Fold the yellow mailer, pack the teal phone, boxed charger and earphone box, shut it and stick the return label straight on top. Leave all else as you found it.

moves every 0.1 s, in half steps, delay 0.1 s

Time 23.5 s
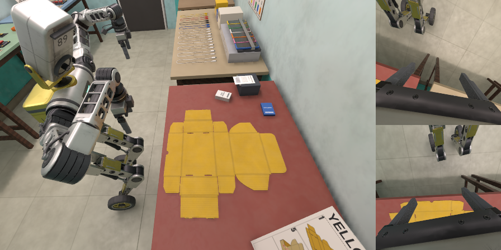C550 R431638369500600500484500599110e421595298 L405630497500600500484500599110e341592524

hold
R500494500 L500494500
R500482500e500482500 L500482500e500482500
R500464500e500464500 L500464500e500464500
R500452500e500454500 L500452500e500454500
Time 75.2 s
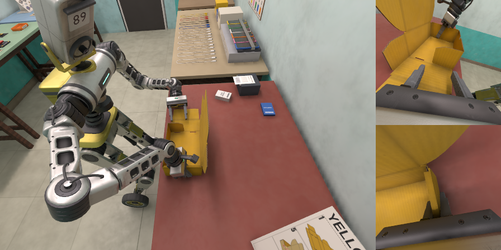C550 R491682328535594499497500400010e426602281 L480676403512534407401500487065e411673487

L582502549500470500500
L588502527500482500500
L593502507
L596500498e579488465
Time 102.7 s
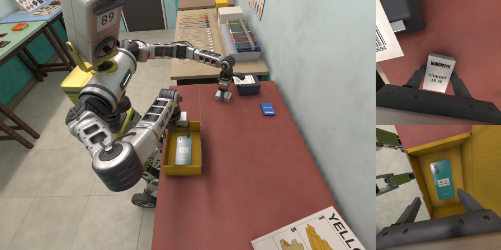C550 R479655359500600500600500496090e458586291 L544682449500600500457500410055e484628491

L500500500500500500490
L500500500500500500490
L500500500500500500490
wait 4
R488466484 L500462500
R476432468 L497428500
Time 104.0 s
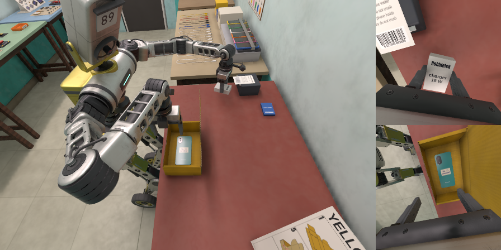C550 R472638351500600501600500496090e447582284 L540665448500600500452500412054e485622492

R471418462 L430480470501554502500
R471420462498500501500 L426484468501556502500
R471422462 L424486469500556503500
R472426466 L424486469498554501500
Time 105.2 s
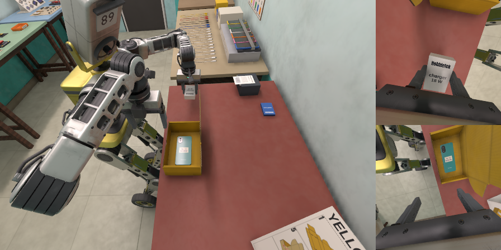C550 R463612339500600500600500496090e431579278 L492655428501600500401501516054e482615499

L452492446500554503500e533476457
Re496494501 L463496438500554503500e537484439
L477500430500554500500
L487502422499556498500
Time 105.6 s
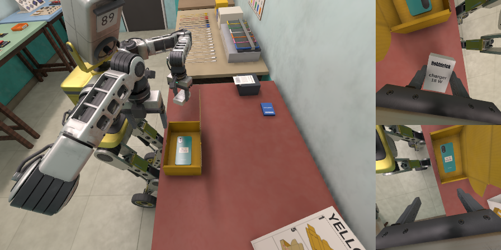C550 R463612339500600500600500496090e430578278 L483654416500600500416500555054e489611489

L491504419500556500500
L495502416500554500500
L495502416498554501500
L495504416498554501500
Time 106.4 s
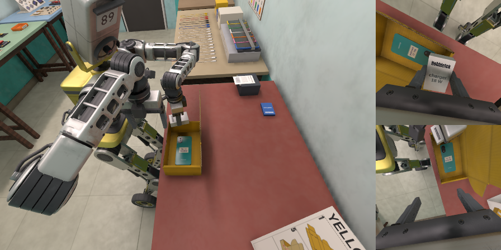C550 R463612339500600500600500496090e430578278 L479656379500600501489499599054e497611447

L497502452497532500500
L499500486497512500500
hold
hold
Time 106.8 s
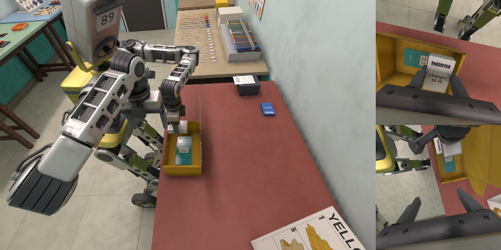C550 R463612339500600500600500496090e430578278 L479656373500600500504500600054e497611442

L520524497
L536550495
L528566497
L512568499
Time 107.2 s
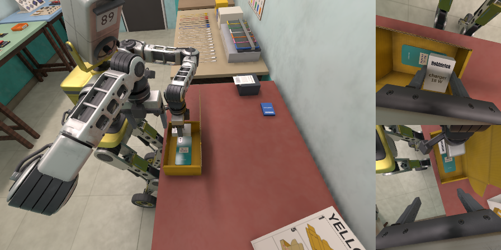C550 R463612339500600500600500496090e430578278 L484665372500600500504500600054e496615443

R500500500 L502564499
L500554500
L500540500
L498528501
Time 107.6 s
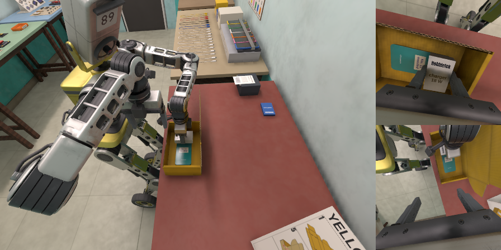C550 R463612339500600500600500496090e430578278 L484677372500600500504500600054e495621443

L500514500
hold
hold
hold
L498500501500500500518
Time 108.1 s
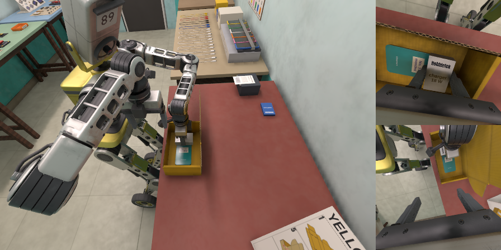C550 R463612339500600500600500496090e430578278 L484679372500600500504500600054e495622443

hold
L500500500
hold
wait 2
L500482500
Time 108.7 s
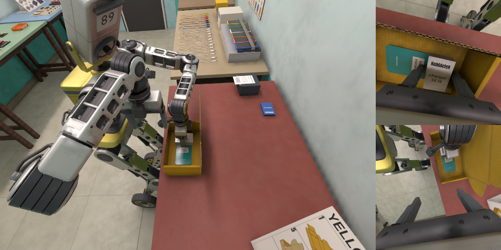C550 R463612339500600500600500496090e430578278 L484679372500600500504500600072e495622443

L500448500
L500424500
L496418501
L486420501
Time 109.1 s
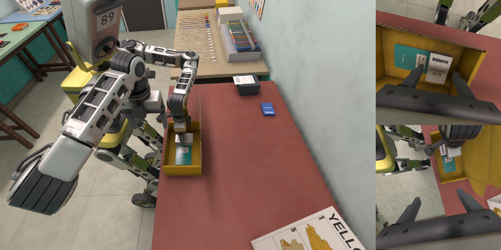C550 R463612339500600500600500496090e430578278 L484669372500600500504500600072e496617443

L470426500
L468446501
L483474500
hold
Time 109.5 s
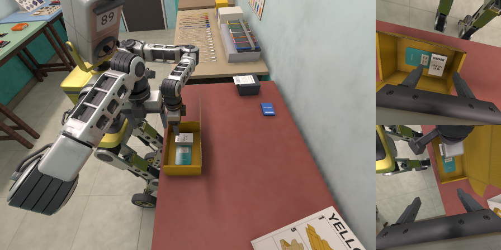C550 R463612339500600500600500496090e430578278 L479654372500600500504500600072e497609441

hold
hold
hold
B499500499
B500500489
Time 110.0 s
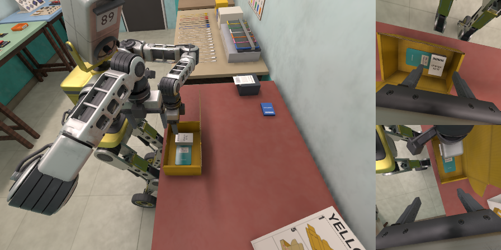C550 R463612339500600500600500496090e430578278 L478653372500600500504500600072e497609441

B500500472
B500500455
R499500498 L499500498 B500500445
B500500445
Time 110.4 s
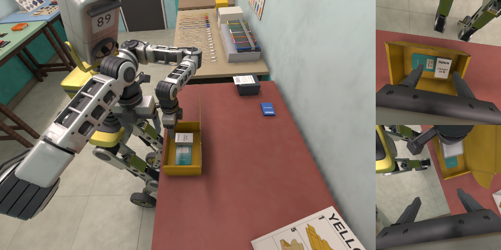C550 R455612332500600500599500484090e415578276 L474653363500600500516500599072e501609430

B500500454
R500500500 B500500471
hold
R501500502
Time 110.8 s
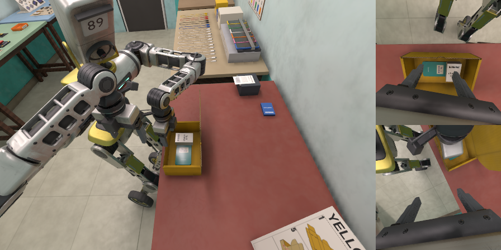C550 R448612327500600500597500475090e404578275 L470653357500600500525500597072e503609421

hold
hold
L500500500
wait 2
L515492539499498496539
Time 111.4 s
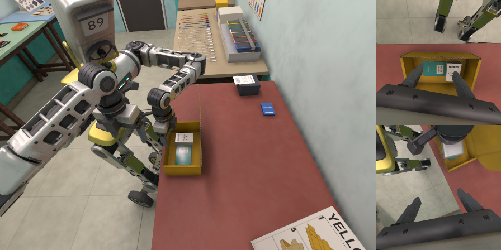C550 R448612328500600500597500475090e404578275 L471653357500600500525500597072e503609421

L531484577500498493500e525476574
L537478595498498491500e525458596
L534480595498496491500
L534480592500496490500
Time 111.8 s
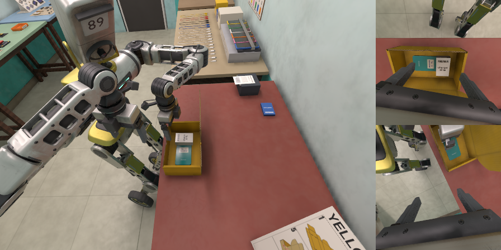C550 R448612328500600500597500475090e404578275 L476650370505600499524500597110e507604434

L536480593501498492500
L536480593501498492500
L536480593500496490500
L536480593500496490500
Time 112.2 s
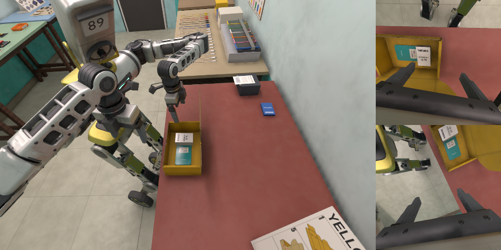C550 R448612328500600500597500475090e404578275 L483646390511599498521500598110e508601455

L536480593500496493500
L540478590500498493500
L545476586500498490500
L548476584500496490500
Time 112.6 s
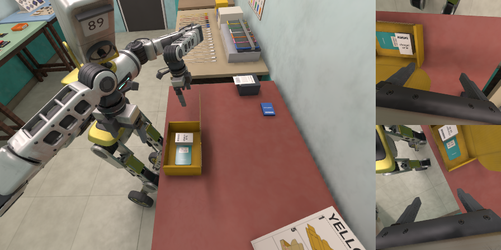C550 R448612328500600500597500475090e404578275 L492642410518598497519500598110e502601479

L550480580501496492500
L547494569501496492500e444502572
L547508555500496490500
L563516530500498490500
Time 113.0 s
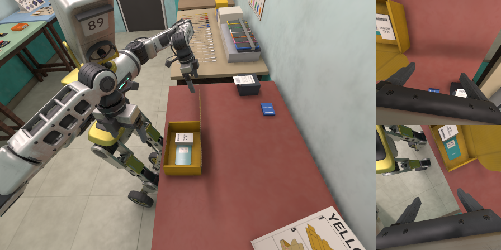C550 R448612328500600500597500475090e404578275 L502638426524597497516499599110e490601498

L582522509500498490500
L592526496498496491500
L596526490497496490500
L598526486499498488500
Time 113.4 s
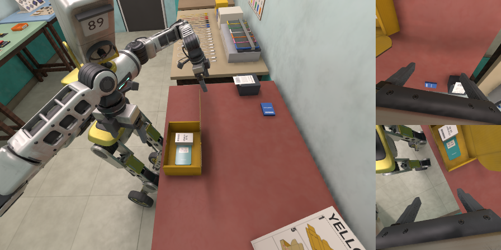C550 R448612328500600500597500475090e404578275 L521643430532595496514499599110e488605500

L598528484499498488500
L598528484500498490500
L599526485498496491500
L598528486497496490500e525508466
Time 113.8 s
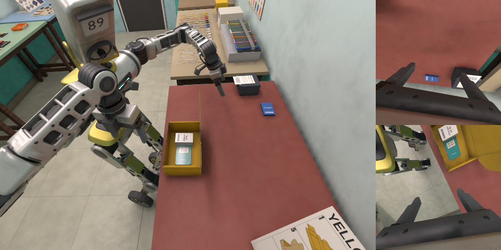C550 R448612328500600500597500475090e404578275 L542649427538592497512498599110e494608493

L596528485499498488500e525508464
L598528484499498488500e527510457
L598528484497496490500
L598526484497496490500
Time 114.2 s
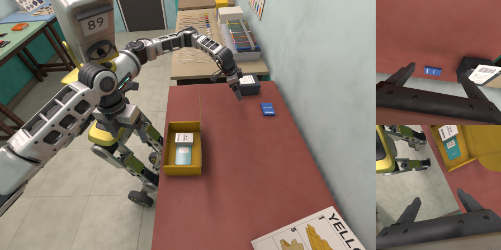C550 R448612328500600500597500475090e404578275 L560654424544590497510498599110e498610487

L598526484499498488500
L598528484499498488500
L598528484497498490500
L598528484497498490500
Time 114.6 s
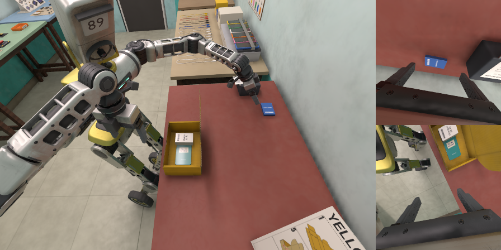C550 R448612328500600500597500475090e404578275 L584661421551586497508499600110e505614471

L591524484497498490500
L556516488
L520504493499498496500
hold
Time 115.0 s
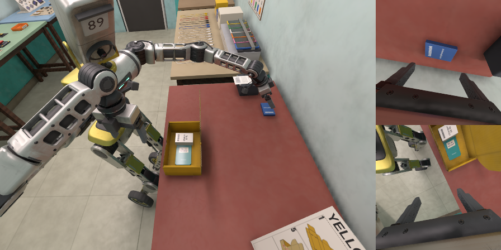C550 R448612328500600500597500475090e404578275 L599665419555583496507500600110e507615458

hold
hold
hold
L500500497
hold
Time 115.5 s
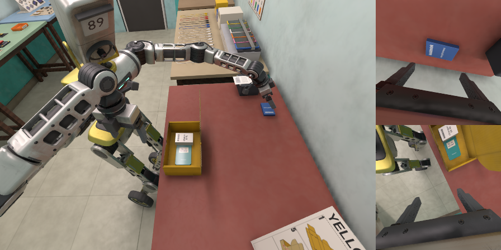C550 R448612328500600500597500475090e404578275 L599665419556583497506500600110e507615459

L500502497
hold
hold
hold
L498526501
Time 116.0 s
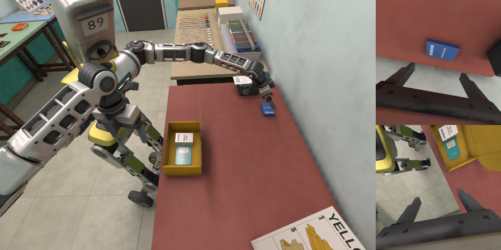C550 R448612328500600500597500475090e404578275 L599665418556583497506500600110e507615458

L497554500
L497568500
L497564500
L498550501
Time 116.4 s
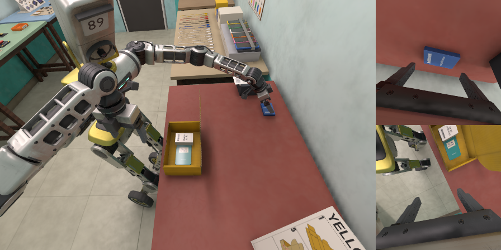C550 R448612328500600500597500475090e404578275 L599674418556583497506500600110e507620457

L498534501
L500518500
hold
hold
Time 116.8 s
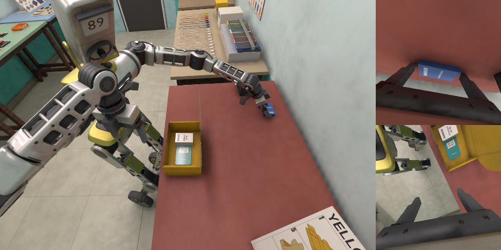C550 R448612328500600500597500475090e404578275 L599683419556583497506500600110e506623455

hold
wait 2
L500498503
hold
hold
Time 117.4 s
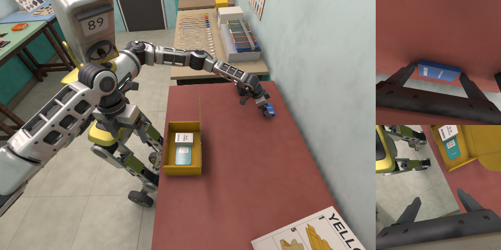C550 R448612328500600500597500475090e404578275 L599682419556583497506500600110e506623455

hold
L502500499500500500460
L500500500500500500460
L500500500500500500460
L500500500500500500490
